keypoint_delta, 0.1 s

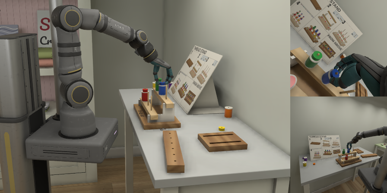R 76 309 1390, 2 100 1, 99 -2 17, 21, tips 13 21 104, 20 55 105, 6 54 105. Base. Camera 465, 0 26 97, 100 0 0

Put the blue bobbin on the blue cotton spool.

R500500500494501499506501501t500496500i500505500m500506500 B500500500
